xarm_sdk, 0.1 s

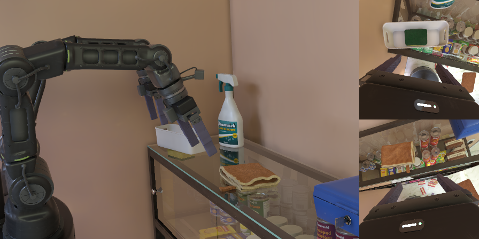R 497 -296 154, 42 0 -91, 0 -100 0, 110. L 558 265 130, 19 0 -98, 1 -100 0, 110. Camera -9 -1569 490, 33 93 -19, 94 -34 -6
right.set_servo_cartesian([496.6, -296.0, 154.1, 179.9, -24.8, 0.0])
right.set_gripper_position(846)
left.set_servo_cartesian([557.9, 265.0, 129.5, 179.8, -10.8, 0.4])
left.set_gripper_position(850)

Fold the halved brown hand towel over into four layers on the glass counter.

finish()
